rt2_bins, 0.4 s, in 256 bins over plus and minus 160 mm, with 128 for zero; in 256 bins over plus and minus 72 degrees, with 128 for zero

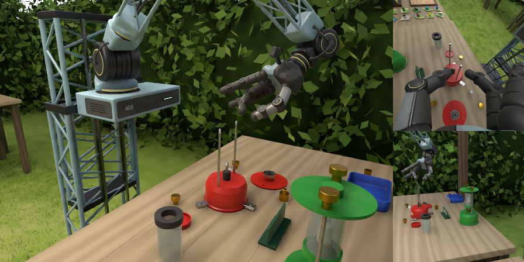R 590 1 249, -41 -67 -62, -89 45 9, 29, tips 0 -28 175, 30 120 161, 0 25 177, -30 121 160. Camera 876 -686 426, -53 79 -31, 83 56 0

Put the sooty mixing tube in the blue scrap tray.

0 114 85 107 128 128 128 202 128 126 129 128 129 127 128 131 129 128 129 127
